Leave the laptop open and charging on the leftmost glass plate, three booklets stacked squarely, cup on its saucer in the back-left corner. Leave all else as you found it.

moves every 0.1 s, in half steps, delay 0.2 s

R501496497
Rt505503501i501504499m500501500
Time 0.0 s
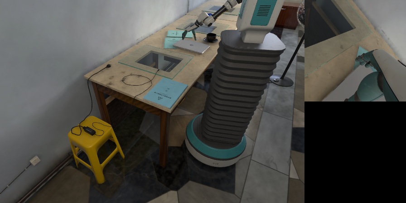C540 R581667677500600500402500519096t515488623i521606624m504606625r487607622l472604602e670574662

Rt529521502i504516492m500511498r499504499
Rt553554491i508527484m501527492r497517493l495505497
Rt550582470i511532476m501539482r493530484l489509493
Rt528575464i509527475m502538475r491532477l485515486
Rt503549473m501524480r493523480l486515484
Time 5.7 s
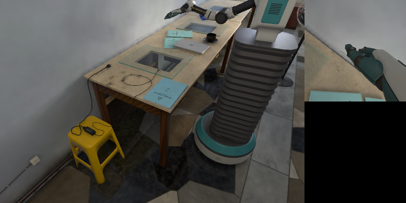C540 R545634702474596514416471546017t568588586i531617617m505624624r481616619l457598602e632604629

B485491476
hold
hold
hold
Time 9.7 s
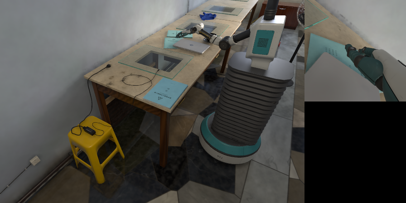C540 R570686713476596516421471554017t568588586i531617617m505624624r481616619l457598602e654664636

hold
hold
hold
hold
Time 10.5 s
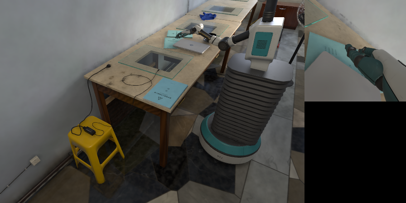C540 R569688715476596516421471554017t568588586i531617617m505624624r481616619l457598602e653664637

hold
hold
hold
hold
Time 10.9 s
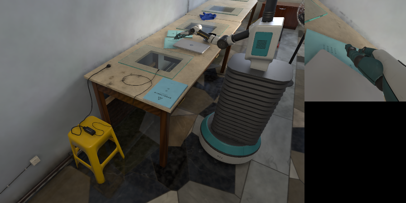C540 R567690718476596516421471554017t568588586i531617617m505624624r481616619l457598602e651660638

hold
R502500499
hold
R502498499
hold
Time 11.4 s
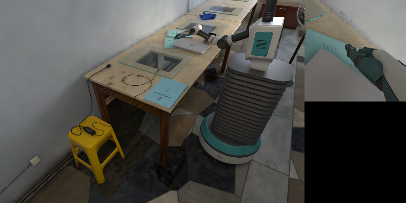C540 R567691718476596516421471554017t568588586i531617617m505624624r481616619l457598602e651660638

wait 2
R502520496
R505544497
R509556492
R512542493
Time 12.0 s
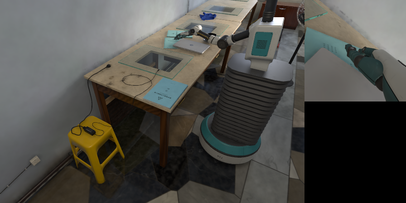C540 R567693718476596516421471554017t568588586i531617617m505624624r481616619l457598602e651660638

R518524487
R526508481
R542504469
R555504460l500498502
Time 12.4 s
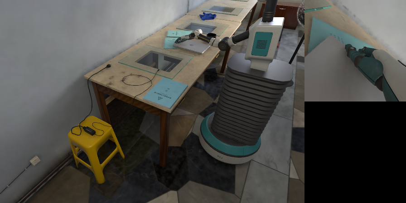C540 R570701716476596517421470553018t568588586i531617617m505624624r481616618l457601601e653664636

R566504454i499493503
R567504453i499493503r500494503
R567504453i499492503r500494503l501498501
R569506452r500494503
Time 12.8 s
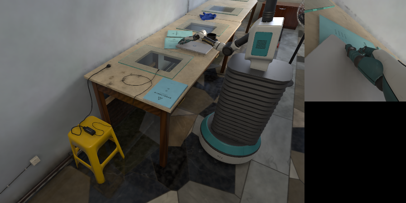C540 R579701710476595517421470553019t568588586i530620615m505624624r481620617l457600602e663674633

R571506451i500493503r501494503l501498500
R571506451r501494503
R572506450i499494503r500493503
R571506451
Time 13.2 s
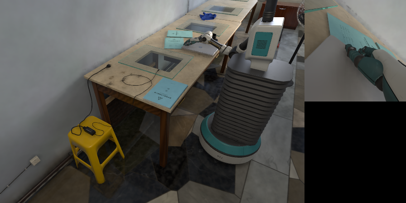C540 R592701701475595518421470553017t568588586i531616617m505624624r481618618l457599602e678682628

R572504450l500501500
R571500451r500491504
R543486471r500491504
R511466491r500490504
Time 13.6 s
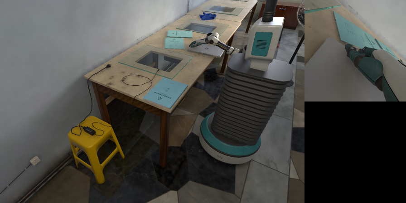C540 R607702691475595517421470553017t568588586i530616617m505624624r481619617l457598602e700686624

R496442500i500497501
R499426498500500500500i501501500
R507416493i501504498r500504498
R511416491r500506498
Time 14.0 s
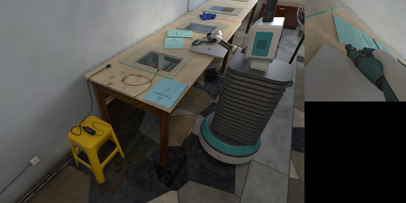C540 R609695690476596517421471554015t568588586i529611619m505624624r481610621l457599602e701685627

R507444493i500503499r500506498
Rr500503499
hold
hold
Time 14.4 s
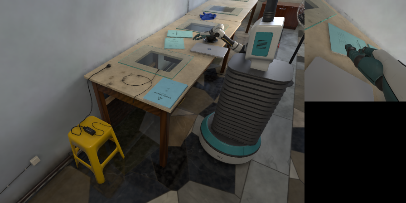C540 R610682689476596517421471553017t568588586i530616617m505624624r481616619l457599602e701681633

R501496497
hold
hold
R501494497
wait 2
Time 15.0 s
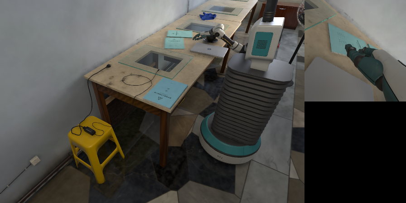C540 R610682689476596516421471553017t568588586i530616618m505624624r481616619l457599602e701681633

hold
B499500500
B491498500
B476496499
B460493498
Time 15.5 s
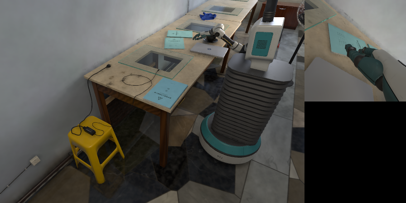C540 R610682689476596516421471553017t568588586i530616618m505624624r481616619l457599602e702681633

B451491498
B450491498
B456492499
B469495499
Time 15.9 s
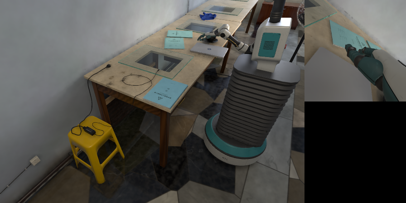C540 R625681684476596517421471554017t568588586i530616618m505624624r481616619l457599602e717681629

hold
hold
hold
hold
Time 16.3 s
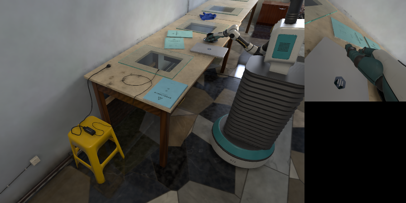C540 R638681679475595517421470554017t568588586i530616618m505624624r481616619l457599602e727682622

hold
hold
hold
hold
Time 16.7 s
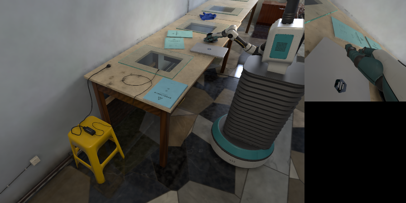C540 R636682680476596517421471554017t568588586i530616618m505624624r481616619l457599602e728681623

hold
hold
hold
hold
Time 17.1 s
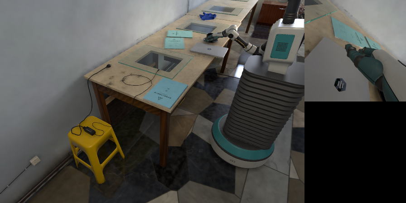C540 R637682680476596517421471554017t568588586i530616618m505624624r481616619l457599602e728681623

Rt504490507i498499501m500499500
Rt503461525i495495504m500494501r501499500l501501500
Rt481429537i493492506m499490501r504495502l505502501
Rt448415530i493491506m499487501r506493502l509502502
Rt450437514m499489500r505492502l510505500
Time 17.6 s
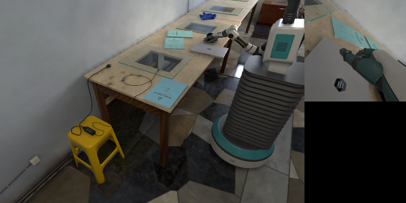C540 R637682679476596517421471554036t573566602i527614620m505620625r481616619l458599602e728681623

Rt467464500m499493500l510501500
Rt488485497l506502499
Rt492494498
R500496496501498502500t494507501i500495501m500493500r501493501l502495502
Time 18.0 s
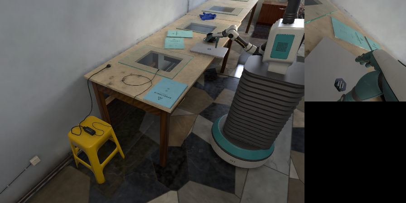C540 R637682679476596517421471554096t522491624i521605625m504607625r487607621l470602604e728681623

R494496490508490509500t496511501i500488501m500487500r501487500l501491504
R487498482515480516500t498515501r500487500l501490505
R483500477519474523500t499512500i500493499m500488500r500488500l500488503
R487498475519474526500t500511500i500493499m500488500r500487500l499488501
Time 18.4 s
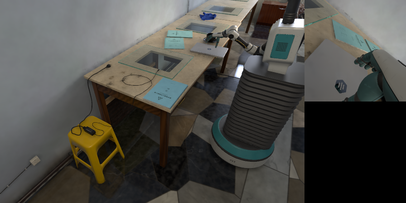C540 R636681679472594518420466550084t515497625i521595627m504598625r488597622l473593608e729681623

R492498472517476527500t500512500i500490500m500488500r500488500l500495500
R496498472518478529500t500510500i500489500m500488500r500490500l500497499
R504500472518480529500t500503500i500491500m500495500r500495500l500498500
R509502473516482530500t500502500i500496500m500496500r500497500
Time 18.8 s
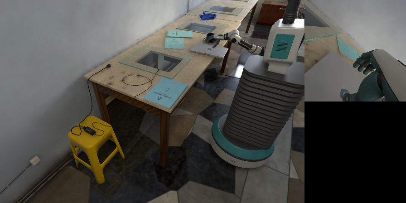C540 R633681674452585523421447530058t515511625i521585626m504583626r488582621l473583609e740681621

R516500476515486531500t500503500i500498500
R522498479513490532500t501520497i500491499m500493499
R528496480513494532500t500505499i500496499m500498499
R533496481511496533500t500497500i500501500m500501500
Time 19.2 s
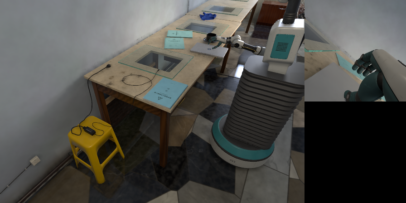C540 R634682670434570526431429515047t515516625i521578626m504578626r488578621l472580609e751678618

R539494480508498535500
R544492479505498535500
R549490476505500535500
R553490476504502533500
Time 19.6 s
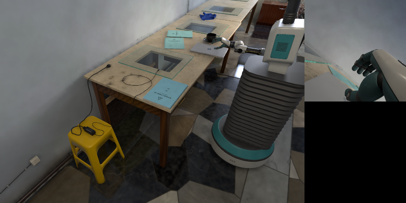C540 R641681666419551528449414508045t515518624i521577625m504577625r488578621l472580609e761676614

R560490479504506533500
R565488483506506532500
R571488486506510529500
R576488490506512529500
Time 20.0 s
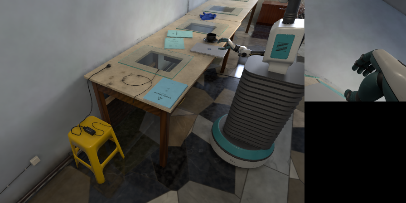C540 R652679662410530531470405506046t515517624i521578626m504578625r488578621l472580609e770672610

R580490492508516528500
R579496495508518528500
R571512496508518524500
R556530498506516517500
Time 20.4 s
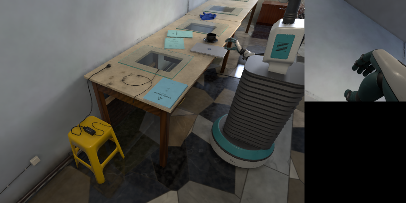C540 R670676661410508542492400503046t515517624i521578626m504578625r488578621l472580609e779666605

R535552499
R519570497502504503500
R508584497
R501586497
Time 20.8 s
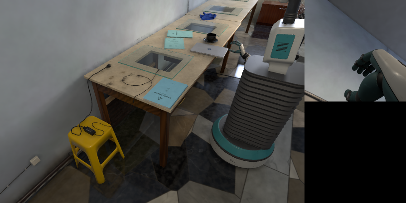C540 R678683661413500549500400500046t515517624i521578626m504578625r488578621l472580609e777671598

R496556498500498500500
hold
hold
hold
